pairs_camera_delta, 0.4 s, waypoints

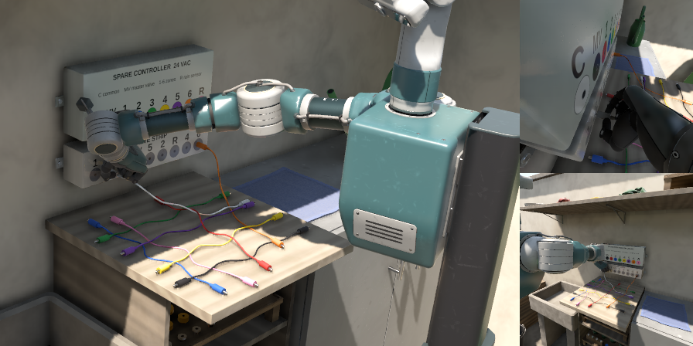R -321 10 1905, -41 63 66, 73 -21 65, 0, tips 16 36 106, 19 58 108, 7 45 63, -10 43 56, -22 42 51. Base. Camera 864, 9 -92 -38

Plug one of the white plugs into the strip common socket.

position x=-8 y=-5 z=+6 rotation rx=+0.2 ry=-0.2 rz=+0.2 grip=-1 thumb thumb_x=+6 thumb_y=+21 thumb_z=-13 index index_x=+4 index_y=-20 index_z=-14 middle middle_x=+0 middle_y=+1 middle_z=+0 ring ring_x=+0 ring_y=+0 ring_z=+0 little little_x=+0 little_y=+0 little_z=+0 | base forward=+0 left=+0 turn_left=+0.0
